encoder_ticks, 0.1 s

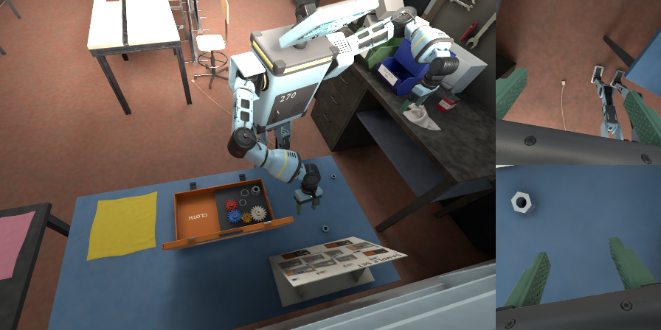R joints 91 36 -102 87 -115 65 -112, 567 -220 98, 34 -5 -94, -15 -99 0, 68. L joints -20 131 28 94 125 -80 21, 440 406 378, 0 0 -100, 0 -100 0, 110. Torso joints 510. Base. Camera 790 -706 1041, -49 32 -81, 48 88 5
3084,2456,891,3034,736,2782,771,68,1820,3539,2365,3117,3467,1133,2290,110,510,0,0,2048

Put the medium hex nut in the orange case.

3070,2377,897,2920,709,2739,743,68,1820,3539,2365,3117,3467,1133,2290,110,510,0,0,2048
